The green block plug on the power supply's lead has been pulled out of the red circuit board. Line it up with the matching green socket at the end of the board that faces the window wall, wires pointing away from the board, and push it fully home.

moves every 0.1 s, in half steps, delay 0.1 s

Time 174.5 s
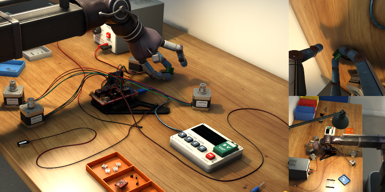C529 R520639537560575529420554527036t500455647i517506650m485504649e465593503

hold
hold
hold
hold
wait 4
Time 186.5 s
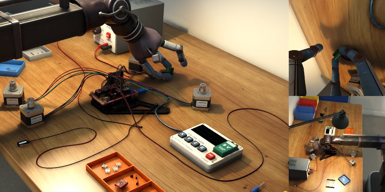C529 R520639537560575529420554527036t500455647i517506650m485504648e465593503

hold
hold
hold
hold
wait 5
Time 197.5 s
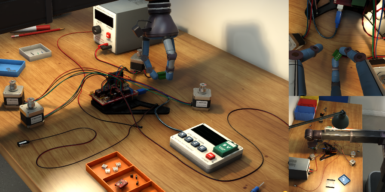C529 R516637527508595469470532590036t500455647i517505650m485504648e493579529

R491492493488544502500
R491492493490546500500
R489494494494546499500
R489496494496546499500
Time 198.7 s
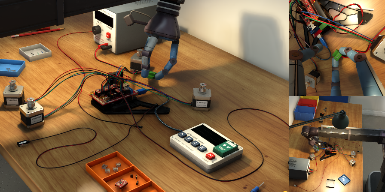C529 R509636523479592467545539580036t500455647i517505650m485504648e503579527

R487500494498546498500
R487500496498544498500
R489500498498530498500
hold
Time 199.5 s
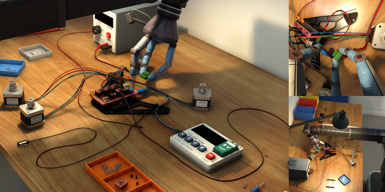C529 R506636523471592475571539559038t500453647i517505650m485504648e505579522

hold
hold
hold
hold
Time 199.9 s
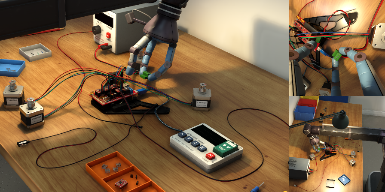C529 R506636523471592475571539559045t500440647i517504650m486503648e505579522

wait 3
R500496500
R500484500e500484498
R500468500e500468498
R500460500e500460498
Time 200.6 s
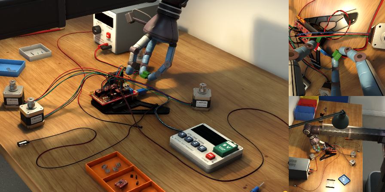C529 R506635523471592475570539559045t500440647i517504650m486503648e505578522

R500464500e500464498
Re500478498
hold
hold
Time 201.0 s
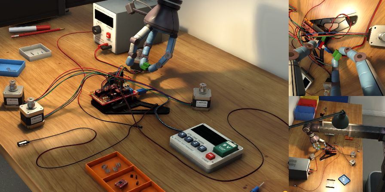C529 R506629523471592475570539560046t500440647i517504649m486503648e505572522

hold
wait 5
R492498491502506500500
R483498484502510500500
R478500479502514500500
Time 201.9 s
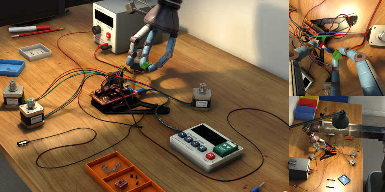C529 R506629523471592475571539559046t500440647i517504649m486503648e505572522

R478500479502514502500
R481502481502514502500
R481500481502512502500
R481500483504512499500
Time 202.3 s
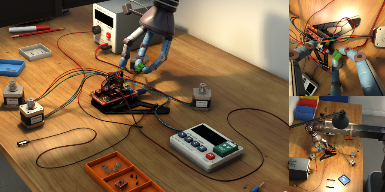C529 R502629519468592479575538554046t500440647i517504649m486503648e502572517

R483500482504514499500
R485502484504514497500
R488502488504512497500
R488504490505508495500
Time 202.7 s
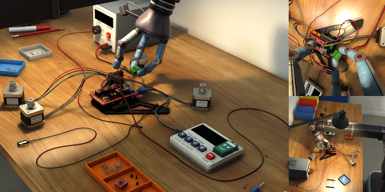C529 R499630516467593483579537548046t500440647i517504649m486504648e500572511

R491506491507506493500
R493508493509504491500
R495508495510504488500
hold
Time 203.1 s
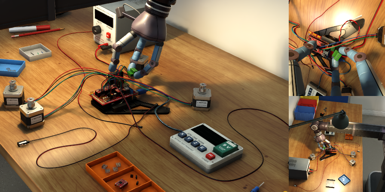C529 R498631515470595488583532546045t500440647i517504649m486503648e496572507

hold
R500500500502500498500
hold
hold
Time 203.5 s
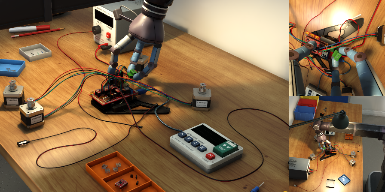C529 R497631515473596491584528546045t500440647i517504649m486503648e494572505

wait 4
R500502500
hold
R500506500
R500508498
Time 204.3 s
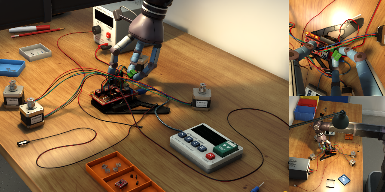C529 R497632515474596492584527546045t500440647i517504649m486503648e494573505

R500510498
R500510500
R500510500
R500512500
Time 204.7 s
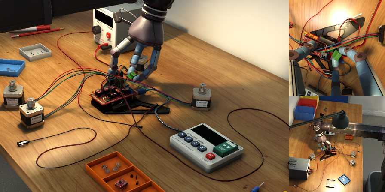C529 R497633515474596492584527546045t500440647i517504649m486503648e494574505

R500512500
R500510500
R500508500
R500506500
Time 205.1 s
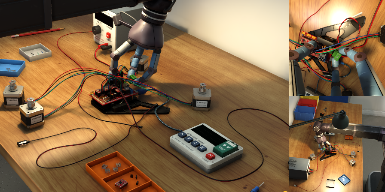C529 R497635515474596492584527546045t500440647i517504649m486503648e494576505

R500506500
hold
hold
hold
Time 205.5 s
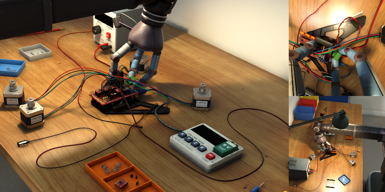C529 R497636515474596492584527546045t500440647i517504649m486503648e494577505

hold
hold
Ri483497492m514499495
Ri482497492
Rm515499495
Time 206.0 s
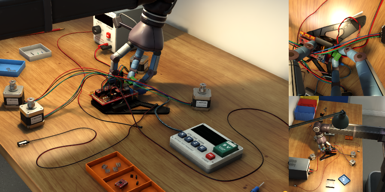C529 R497636515474596492584527546045t500440647i517503649m485504649e494577505

Rm516498494
Ri484498493
Ri484499494m517497493
Rm517496493
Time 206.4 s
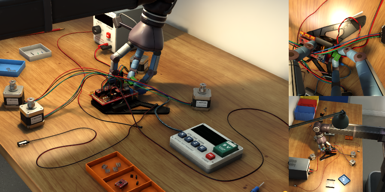C529 R497636515474596492584527546045t500440647i516502648m484505649e494577505

hold
hold
hold
hold
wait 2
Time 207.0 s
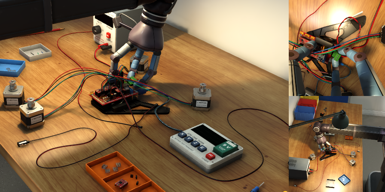C529 R497636515474596492584527546045t500440647i516502648m485504649e494577505

hold
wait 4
R498500500498496498500
R498500502493494497500
R496500503493490495500
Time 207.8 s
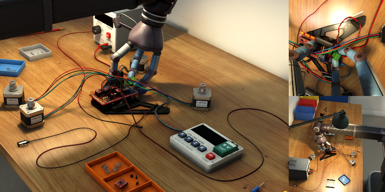C529 R497636515474596491584527547045t500440647i516502648m485504649e493577505

R496500503491490495500
R494500503493490495500
R494500503491490495500
R496500503493490495500
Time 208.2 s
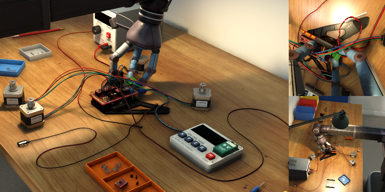C529 R497637515478596485582527551045t500440647i516503648m485504649e491577509

R496498503491490495500
hold
hold
hold
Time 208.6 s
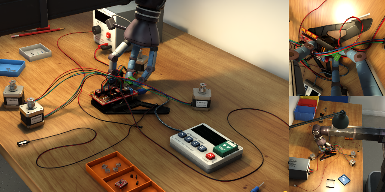C529 R496636515481596480580527553045t500440647i516503649m485504649e489577512

hold
R498500500
R496500499
R496500499500498500500
R496500499
R498500498
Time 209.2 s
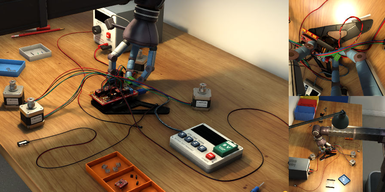C529 R496636515481596480580527554045t500440647i516503649m485504649e488577512

R498500498502500500500
hold
hold
R500500498502500498500
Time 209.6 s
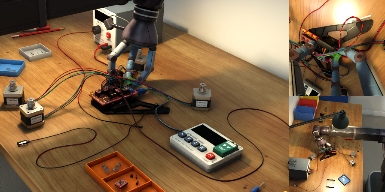C529 R496636515481596480580527554045t500440647i516503649m484504649e488577511

hold
R498500498
R498500500
hold
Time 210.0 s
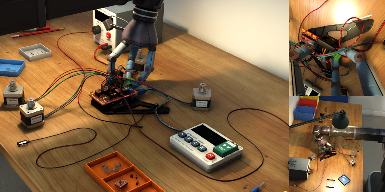C529 R496637515482596481580526554045t500440647i516503649m484504649e487577511

hold
R498500498
hold
hold
